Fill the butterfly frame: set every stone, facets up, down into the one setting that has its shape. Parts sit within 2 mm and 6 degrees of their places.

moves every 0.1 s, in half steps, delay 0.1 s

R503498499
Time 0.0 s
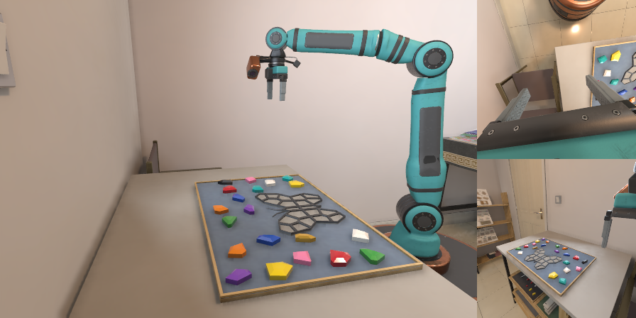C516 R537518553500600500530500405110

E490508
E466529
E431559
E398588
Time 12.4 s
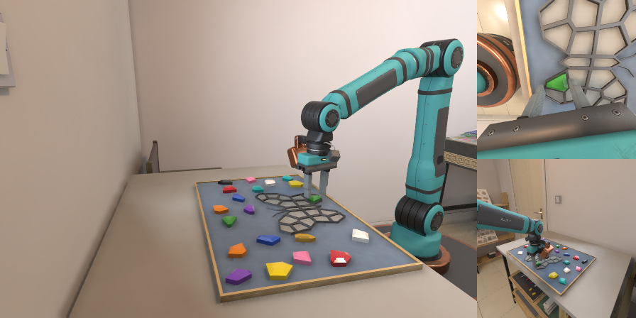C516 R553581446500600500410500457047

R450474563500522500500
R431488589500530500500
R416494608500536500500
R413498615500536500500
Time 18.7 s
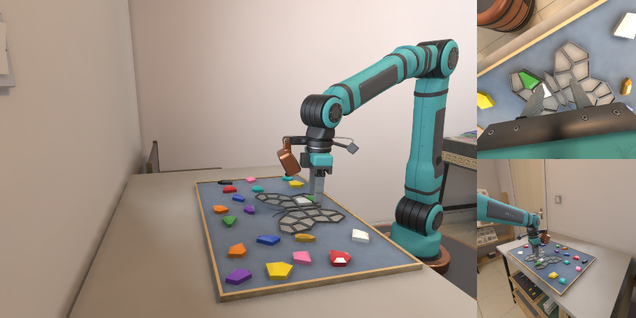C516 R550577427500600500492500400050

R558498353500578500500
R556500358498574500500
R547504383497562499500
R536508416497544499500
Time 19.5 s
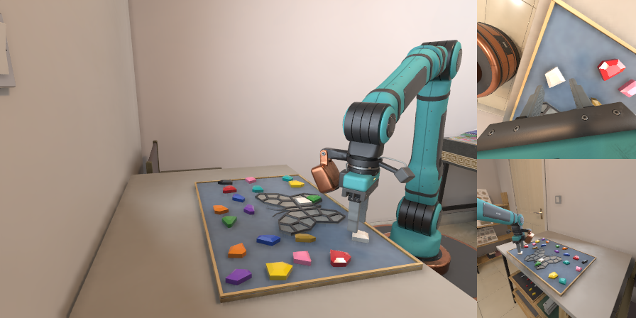C516 R563580394500600501437501422050

hold
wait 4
R501498504
hold
hold
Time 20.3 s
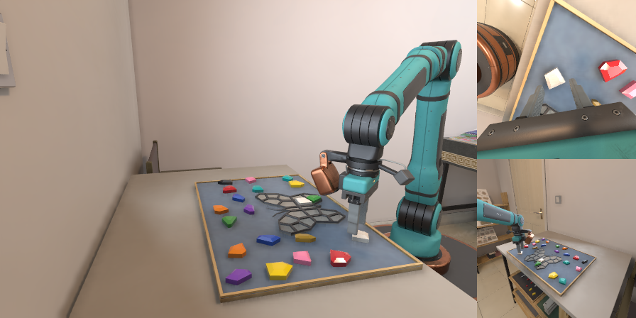C516 R563581395500600500437500422050

hold
hold
R500510503
R500522503
R500528503
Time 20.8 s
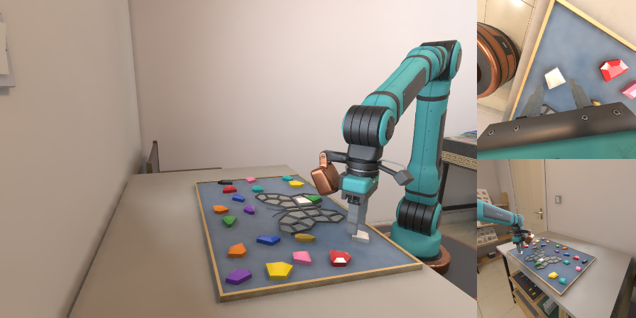C516 R563582395500600500437500422050

R501522502
hold
R503500503498500501460
R501496502498500501460
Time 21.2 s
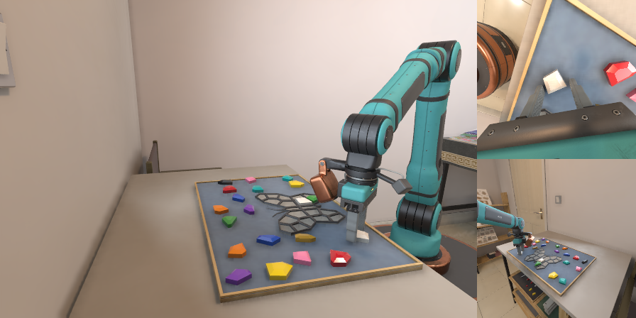C516 R563586395500600500437501422050

R501496502500500500460
R501498502500500500490
R501494502500500500490
R501476502500500500490
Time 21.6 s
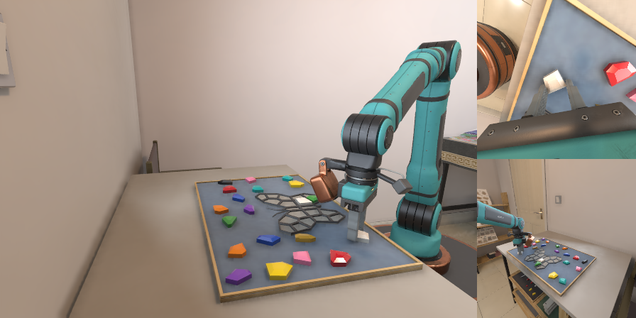C516 R563586395500600500437500422037

R499456506500502500500
R491442520500514500500
R481444544500532500500
R462462582500562500500
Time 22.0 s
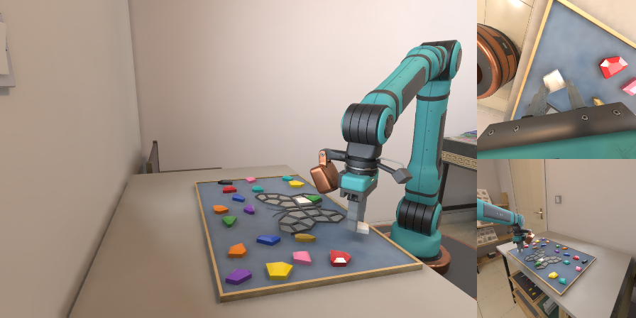C516 R562579396500600500434500425037

R446478613500588500500
R434492637500606500500
R432498640500610500500
R444506620502592501500
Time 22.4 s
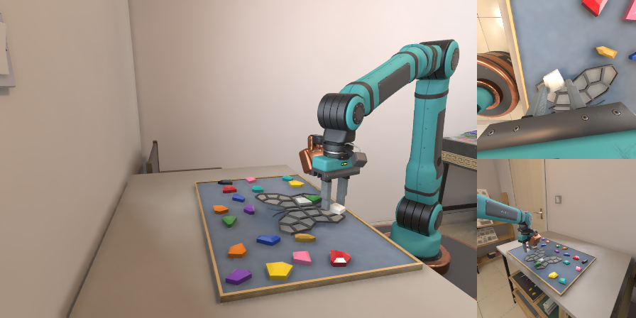C516 R553576414501600499406500465037

R459512588502568501500
R477520550502538502500
R491524522
R498518508
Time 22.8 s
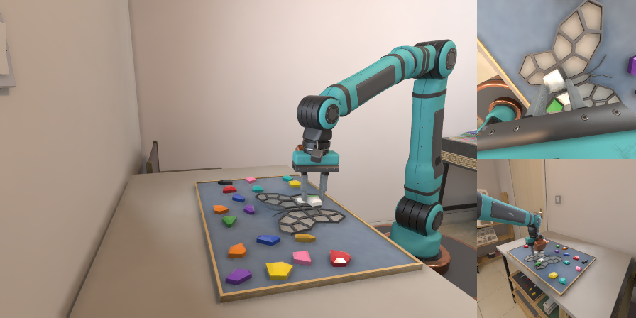C516 R546578428500600500400500503037

hold
hold
hold
R502510502
R502522502
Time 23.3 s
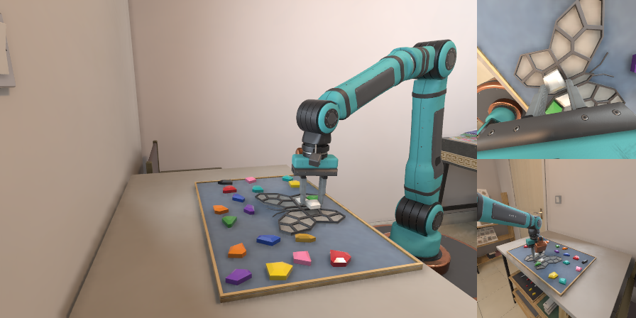C516 R546580429500600500400500504037

R502528502500498500500
R502522502
R502512500
R500506500500500500510
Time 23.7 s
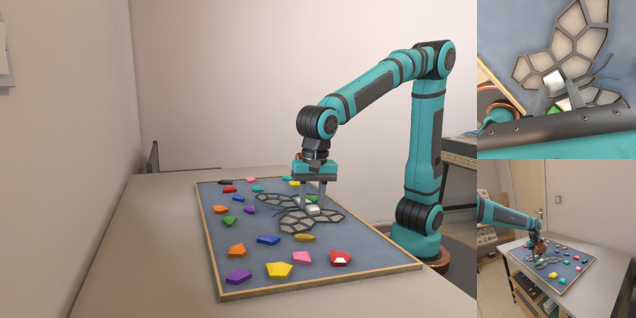C516 R546584429500600500400500503037

R500506500500500500505
R500498502
R502478502
R500458504
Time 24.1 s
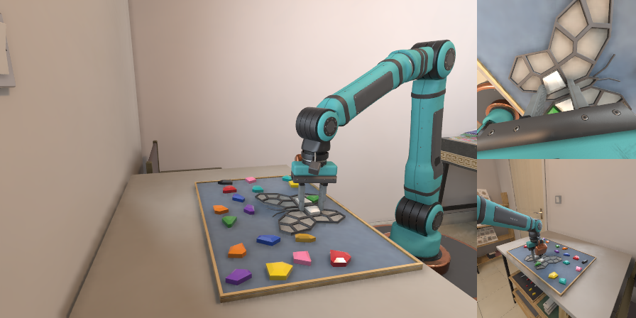C516 R546585429500600500400500503042

R488448514
R471456529500502500522
R444474556
R418488579
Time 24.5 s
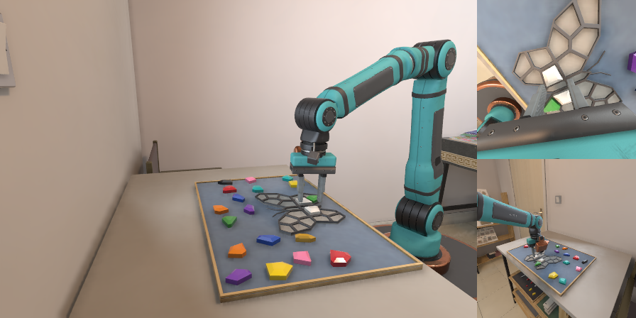C516 R544578430500600500400500503045

R401494598500502500500
R394496602
R394498604500502500500
R394498603
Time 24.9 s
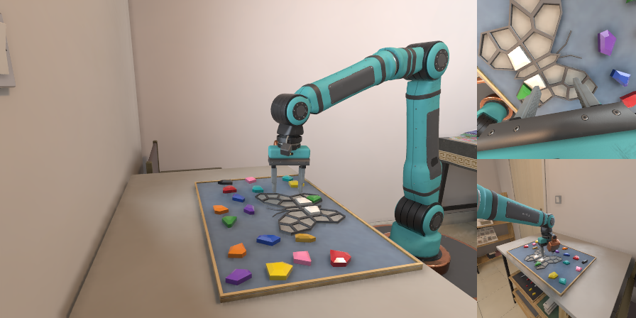C516 R529577444500600500400500504064

R394498603500502500500
R395498603
R393498603502504502500
R393498602
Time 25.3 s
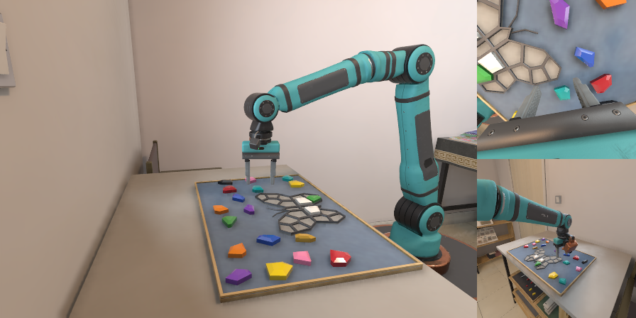C516 R511577461501600499400501505064

R393498602
R398500598500502502500
R417504581
R440510560
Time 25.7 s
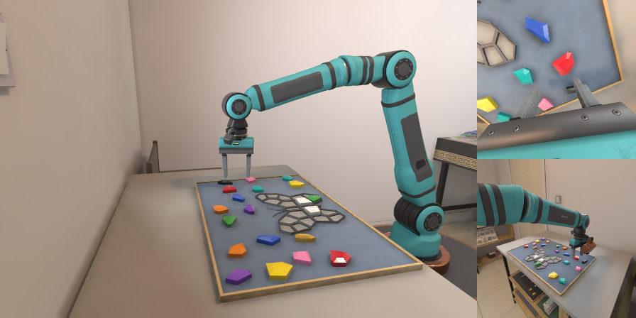C516 R493577478500600500400500506064

R468516532
R487518513
R498514502
hold
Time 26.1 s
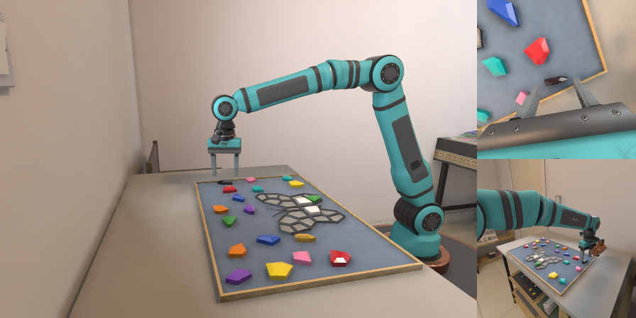C516 R485580486500600500400500507064

R502500500
hold
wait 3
R504496496
hold
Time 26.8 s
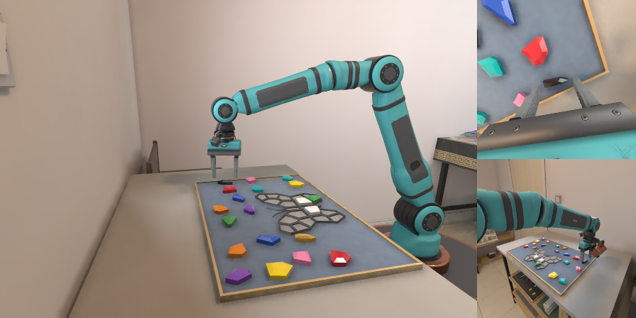C516 R485581486500600500400500507064

hold
R502498498
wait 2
R502510500
R502522500
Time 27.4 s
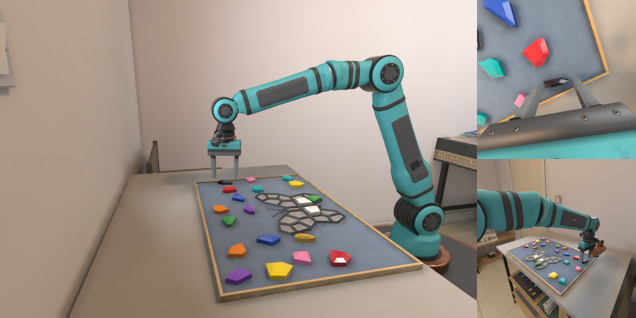C516 R485581486500600500400500507064

R502528500
R502522500
hold
R504502500500500500460
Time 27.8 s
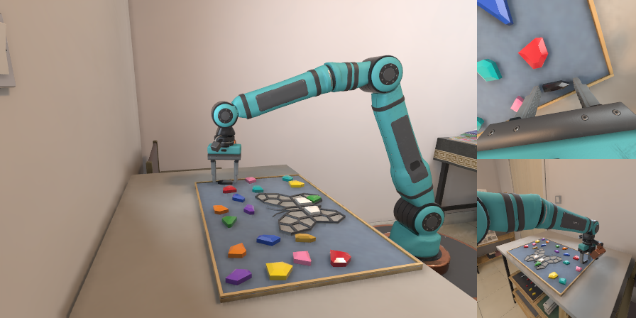C516 R485585486500600500400500507064

R502498500500500500460
R502498500500500500460
R502498500500500500490
R502494500500500500490
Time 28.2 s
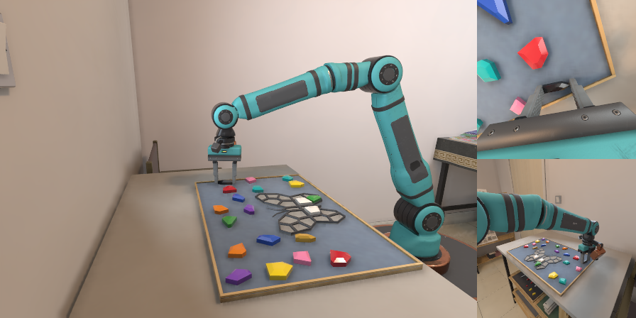C516 R485586486500600500400500507051

R502476500500500500490
R504456498500498500500
R513442491500484500500
R525444480500464500500
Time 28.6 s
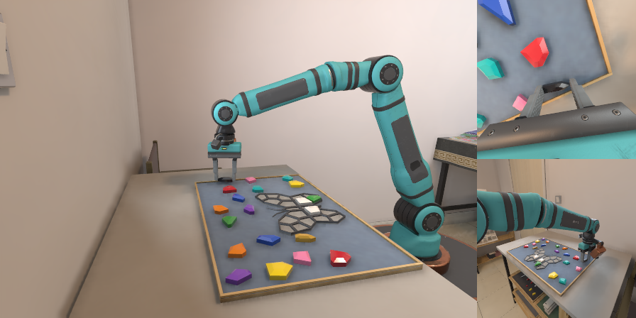C516 R486582486500600500400500506051

R548460462500428500500
R566480444500398500500
R580492432500376500500
R584496428500370500500
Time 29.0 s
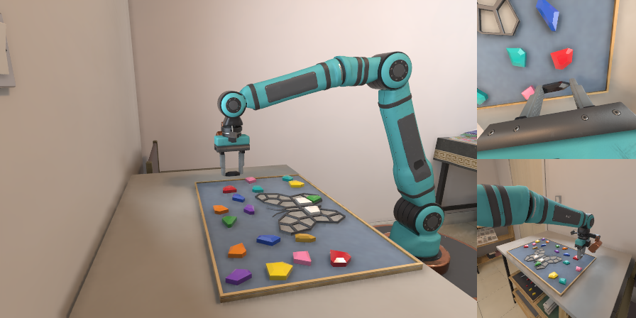C516 R493576479500600500407500464051

R585498428500366500500
R586498430500366500500
R588496430500366500500
R586496429498366501500
